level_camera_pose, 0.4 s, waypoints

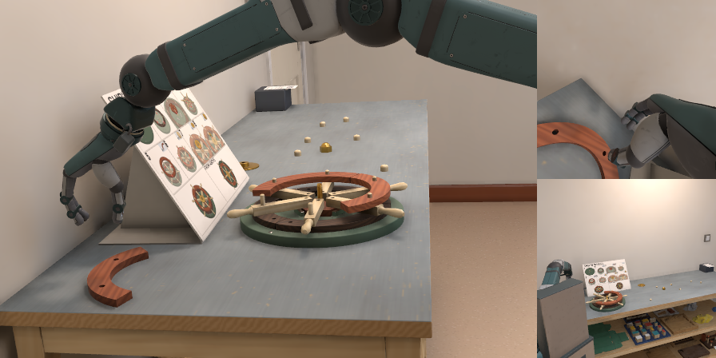R -289 321 1083, 4 99 13, -97 0 26, 47, tips 15 16 125, 24 78 125, 6 78 125. Base. Camera 417, -2 25 97, 100 7 0
R428580521504599513403500526047t500500500i500500500m500500500 B500500500

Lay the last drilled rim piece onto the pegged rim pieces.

R427590520504599513403500525047m500501500
